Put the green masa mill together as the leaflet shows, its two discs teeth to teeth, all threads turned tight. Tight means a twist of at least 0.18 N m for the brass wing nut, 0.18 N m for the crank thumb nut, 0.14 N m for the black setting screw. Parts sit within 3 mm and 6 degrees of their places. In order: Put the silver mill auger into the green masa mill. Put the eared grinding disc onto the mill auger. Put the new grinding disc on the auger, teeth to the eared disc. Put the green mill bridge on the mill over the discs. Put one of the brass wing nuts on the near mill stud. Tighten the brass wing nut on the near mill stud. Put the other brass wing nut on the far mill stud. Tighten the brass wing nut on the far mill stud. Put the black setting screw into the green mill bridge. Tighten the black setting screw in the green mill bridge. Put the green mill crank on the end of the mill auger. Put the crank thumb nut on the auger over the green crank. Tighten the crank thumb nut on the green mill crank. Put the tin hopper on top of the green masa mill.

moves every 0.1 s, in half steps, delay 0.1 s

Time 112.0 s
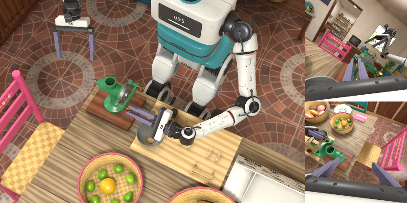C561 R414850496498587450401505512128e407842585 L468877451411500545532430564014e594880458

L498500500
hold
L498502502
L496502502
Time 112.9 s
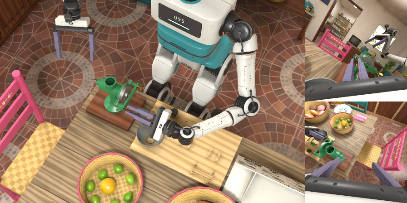C561 R414850496498587450401505512128e407842585 L467877452411500545533430564014e593880458

L490500506
L488500505
L490500504
hold
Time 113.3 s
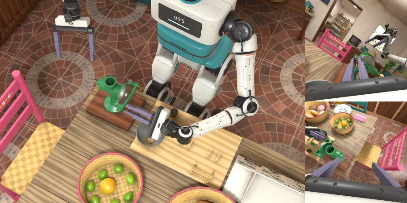C561 R414850496498587450401505512128e407842585 L466877452411500545533430564014e592880458

hold
hold
L498500500
hold
hold
hold
L500500500
hold
hold
hold
L500500500500500500526
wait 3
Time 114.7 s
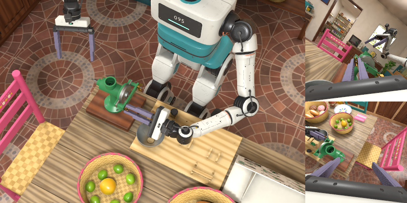C561 R414850496498587450401505512128e407842585 L466877452411500545533430564014e592880458

hold
hold
L500498502500500498500
L504494508496500492500
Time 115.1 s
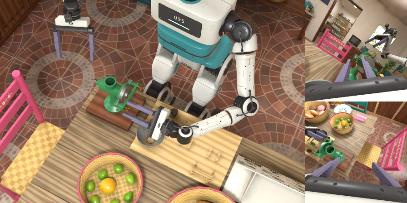C561 R414850496498587450401505512128e407842585 L466876452411500545533430564040e592880458

L506486508493500488500
L500474498
L492470490
L496472496
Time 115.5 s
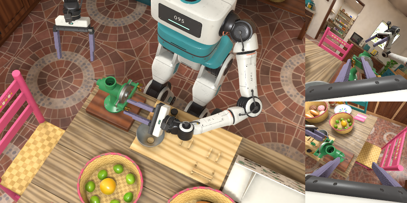C561 R414850496498587450401505512128e407842585 L466873453411507545528431566040e594876455

L502472508
L509478520
L511486525
L515502529
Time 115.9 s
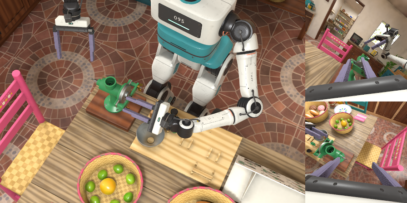C561 R414850496498587450401505512128e407842585 L466868454411507545528431566041e595874453

L517522529
L517534527
L515538525
L504530504
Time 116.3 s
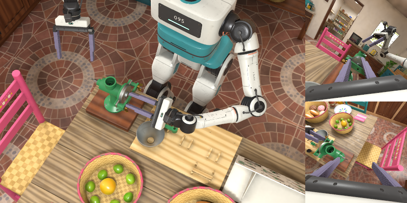C561 R414850496498587450401505512128e407842585 L469871460411507545528431566040e599876456

L496526490
L493522482
L489518477
L485498471
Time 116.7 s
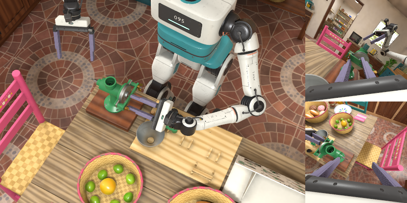C561 R414850496498587450401505512128e407842585 L469876459411506546529431566039e598879457

L483480471
L483468471
L487462477
L494470496
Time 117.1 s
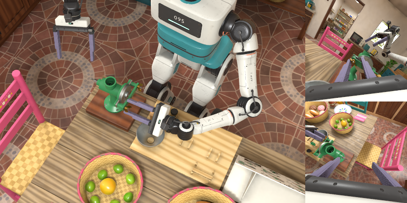C561 R414850496498587450401505512128e407842585 L466874453411507545529431566040e594877455

L501476512
L507480520
L511484525
L515504529
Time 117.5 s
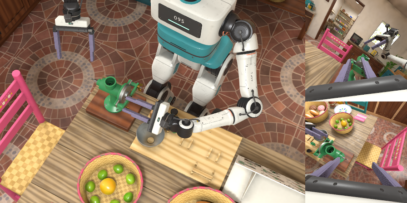C561 R414850495498587450401505512128e407842585 L466868454411507545528431566040e594874453

L517522529
L519536531
L515538525
L506532506
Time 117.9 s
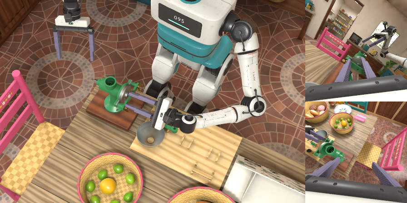C561 R414850496498587450401505512128e407842585 L469871460411507545528431566040e599876456

L496526490
L493522482
L489516477
L485498471
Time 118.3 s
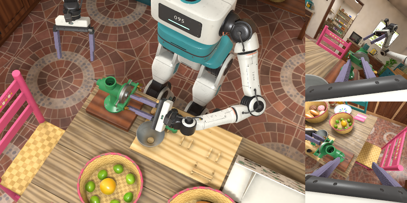C561 R414850496498587450401505512128e407842585 L469876460411506546529431566039e598879458

L483480469
L483468471
L485462479
L494468496
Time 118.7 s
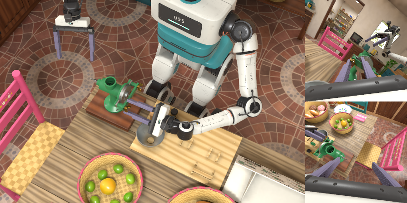C561 R414850496498587450401505512128e407842585 L466874454411507546529430566040e593877455

L504476510
L509480518
L511484525
L515502531
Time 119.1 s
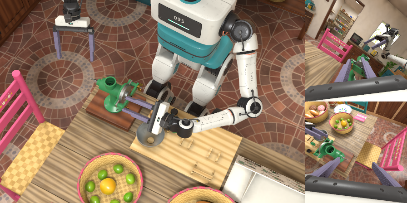C561 R414850496498587450401505512128e407842585 L466868454411507545528431566040e594874453

L517522531
L515532527
L515538525
L506534506
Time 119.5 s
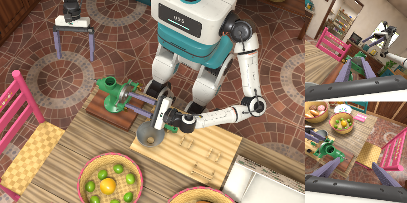C561 R414850496498587450401505512128e407842585 L469871460411506545529431566040e599876456

L496526490
L491522482
L489516477
L485498471
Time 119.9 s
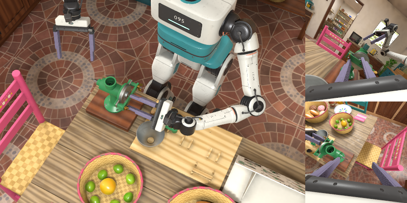C561 R414850496498587450401505512128e407842585 L469876460411506546529431566039e598879458

L483480469
L483468471
L487462479
L494470496
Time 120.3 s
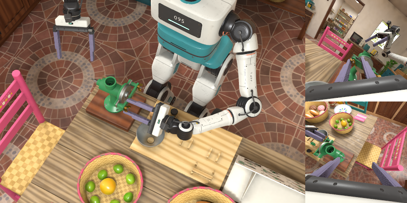C561 R414850496498587450401505512128e407842585 L466874454411507546529430566040e593877455

L502476510
L509476520
L511486525
L513504529
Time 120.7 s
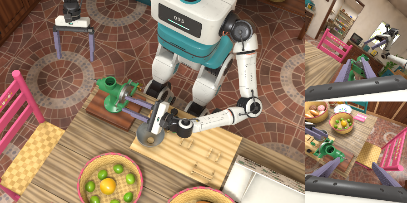C561 R414850496498587450401505512128e407842585 L466868454411507545528431567040e594874453

L517522531
L519536533
L515538525
L504532504
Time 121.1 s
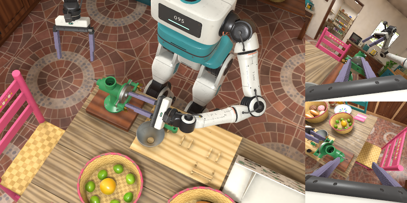C561 R414850496498587450401505512128e407842585 L469871461411507545529431566040e599877456

L496526490
L493522482
L491516478
L485498471
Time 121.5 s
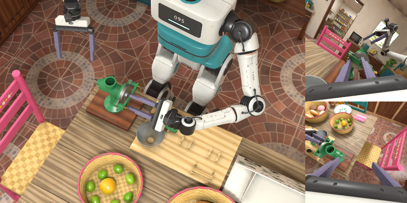C561 R414850496498587450401505512128e407842585 L469876460411506546529431566039e598879458

L483486469
L485492475504498506500
L489502481505498512500
L494508492506500510500
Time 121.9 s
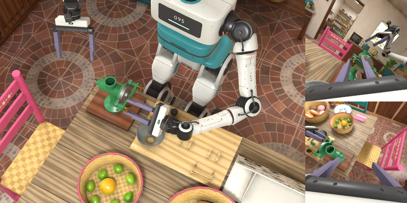C561 R414850496498587450401505512128e407842585 L466875454411505545530430565040e593878456

L498502498502500504500
hold
hold
hold
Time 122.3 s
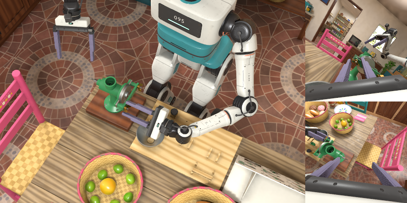C561 R414850496498587450401505512128e407842585 L465876453411500545533431564040e591881458

L500502500500500500460
hold
L500500500
hold
hold
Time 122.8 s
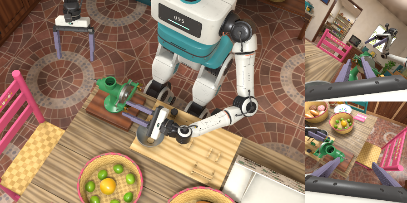C561 R414850496498587450401505512128e407842585 L465877453411500545533431564030e591881458

hold
hold
hold
L500500500463500518500
L500500500424500539500
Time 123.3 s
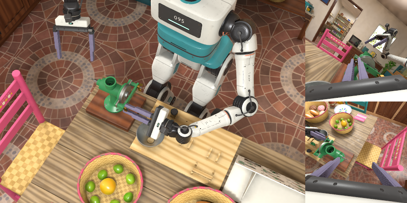C561 R414850496498587450401505512128e407842585 L465877453411500545534433567013e591881458

L500500500410500546500
L500500500410500546500
L500500500410500546500
L500500500410500546500
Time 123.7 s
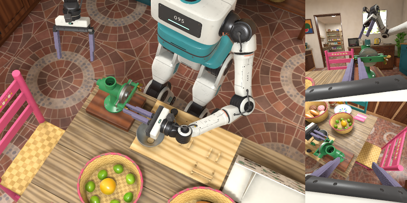C561 R414850496498587450401505512128e407842585 L465877453411500545545502589013e589884462

L502500502410500548500
L502500502414500544500
L502500502445502528500
hold
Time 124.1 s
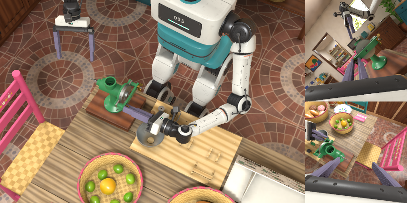C561 R414850496498587450401505512128e407842585 L465877453410500544533565568013e587888465

hold
L502500502496500502500
hold
hold
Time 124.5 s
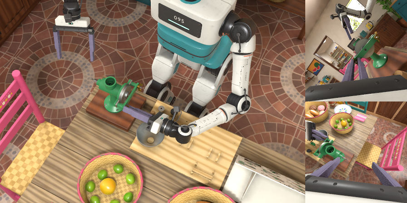C561 R414850496498587450401505512128e407842585 L465877453410500544532568566014e586888466

L502500502496502500516
hold
hold
L502500502498500502500
hold
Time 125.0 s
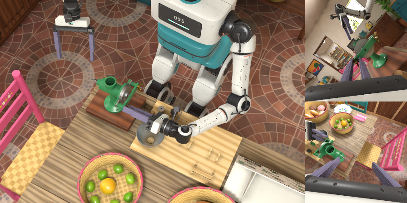C561 R414850496498587450401505512128e407842585 L465877453411500545533569565030e586888465

hold
hold
hold
hold
L508500494
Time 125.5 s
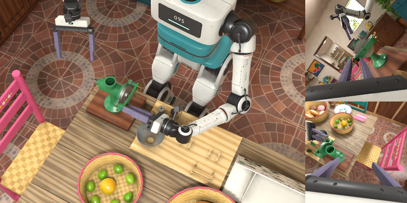C561 R414850496498587450401505512128e407842585 L465877453411500545532569564030e586888466

L518500491500500498500
L533502487500500494500
L545504486499500488518
L550510490497500474500
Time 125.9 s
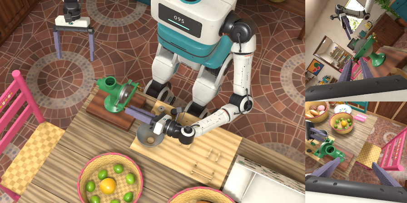C561 R414850496498587450401505512128e407842585 L469877451411502545533569564030e589887465

L550514500496498458500
L550516508492496448500
L552520512492494444500
L553520516493492442500
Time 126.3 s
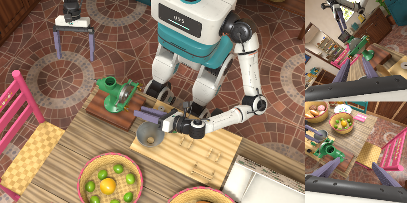C561 R414850496498587450401505512128e407842585 L480879451414529542551559563048e602878458

L555516518493492440500
L557514521491488440500
L557512521489486441500
L559514521487484443500
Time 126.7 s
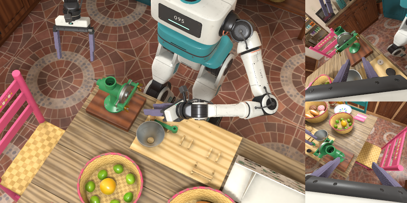C561 R414850496498587450401505512128e407842585 L492883455433566533567536565048e607863449

L559516519487484443500
L559524519485482443500
L561534517482480445500
L559540517480480449500
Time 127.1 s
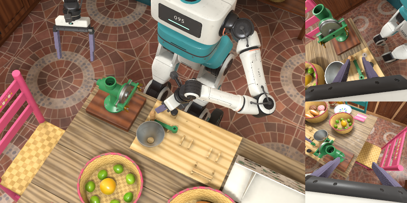C561 R414850496498587450401505512128e407842585 L505887459464591518569514571048e599854443

L553538514482482453500e447472486
L540530510486486463500e461458484
L528518505489490477500e476462489
L514508503495496488500
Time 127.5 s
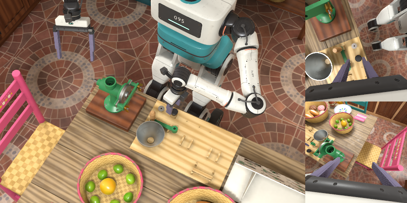C561 R414850496498587450401505512128e407842585 L516895462495600502561501579048e589847440

L504502502500500496500
hold
hold
hold
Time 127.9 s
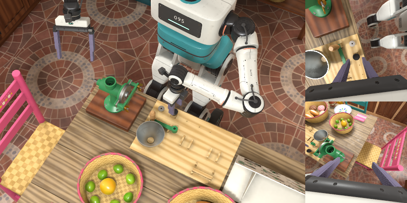C561 R414850496498587450401505512128e407842585 L518896463500600500560500580048e587845439

L498512502
L498522504e506496498
L498534504e504492498
L498540504e504502500
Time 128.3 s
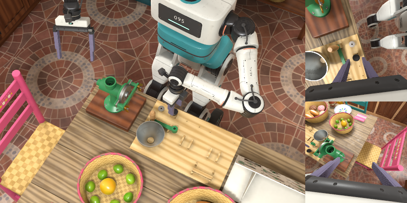C561 R414850496498587450401505512128e407842585 L518899463500600500560500580048e588845439

L498540504
L498534502
L498524500
L500514500
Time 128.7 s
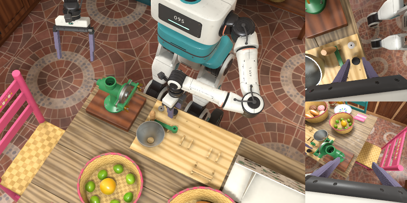C561 R414850496498587450401505512128e407842585 L517907464500600500560500580048e588847439

L500506500
hold
hold
L500500500500500500460
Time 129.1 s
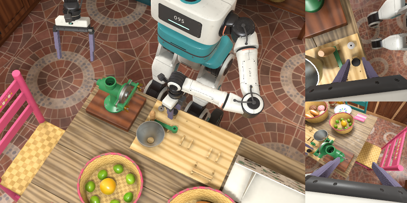C561 R414850496498587450401505512128e407842585 L518909464500600500560500580048e588848440

L500500500500500500460
L500500500500500500460
hold
L500500500500500500460
L500500500500500500490
L500500500500500500490
L500500500500500500490
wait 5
L500490500
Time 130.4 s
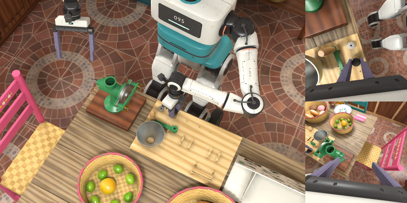C561 R414850496498587450401505512128e407842585 L518909464500600500560500580032e588848440

L500480500500500502500
L494468500504496506500
L488460499508490510500
L474460497513480521500
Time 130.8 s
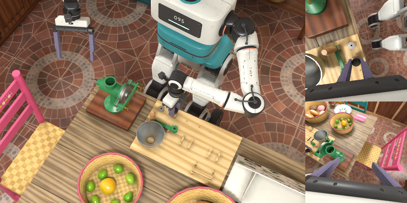C561 R414850496498587450401505512128e407842585 L517905464498600501559500581032e589846439

L464466494521472529500
L458470494526468535500
L454468494528466537500
L454462496532468535500
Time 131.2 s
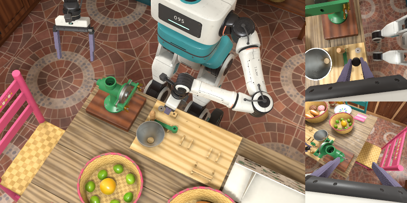C561 R414850496498587450401505512128e407842585 L510897463477597513542498591032e598846440

L456458498535468534500
L458454498537470534500
L458452500539472532500
L458452500543472530500
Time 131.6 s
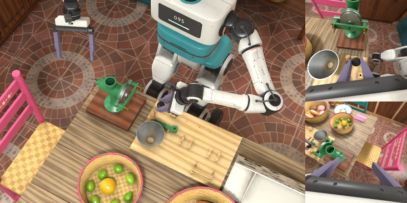C561 R414850496498587450401505512128e407842585 L500888462449582527522482596032e608850444

L458456498545474530500
L460468496545478530500
L460478496547480528500
L460488496547484526500
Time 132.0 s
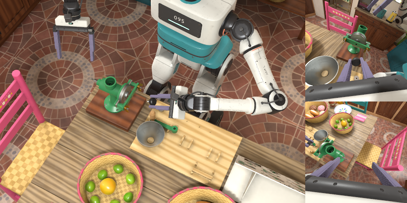C561 R414850496498587450401505512128e407842585 L491879462427557538511455589032e613855448

L464494494543486524500
L474498493533490517500
L484498495522494511500
L492498500510496506500
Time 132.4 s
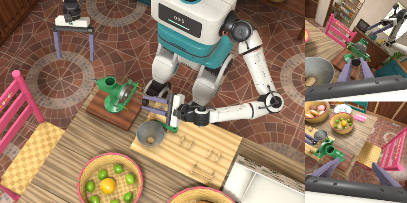C561 R414850496498587450401505512128e407842585 L484877460415530544512431571032e613865453

hold
L500500500500500500500
hold
hold
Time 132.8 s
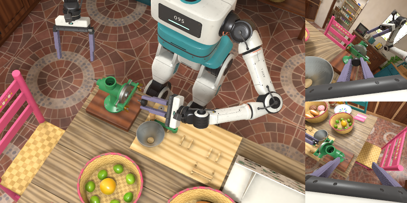C561 R414850496498587450401505512128e407842585 L483877460414525543513428568032e612867454

hold
hold
L498500504504502506500
L492500506507502512500
L488502507511500521500
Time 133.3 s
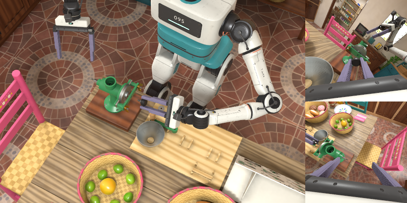C561 R414850496498587450401505512128e407842585 L483877460413524544515428568032e612868454

L486500507513498527500
L484500507513498525500
L482500507509500518500
L484500507
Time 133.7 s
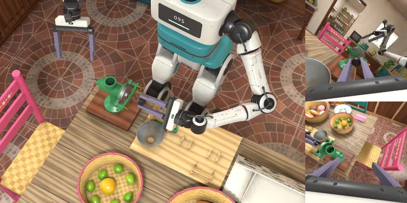C561 R414850496498587450401505512128e407842585 L479877462411505545527426561032e609878460

L490500506502500502500
L494500504
L498500502
hold
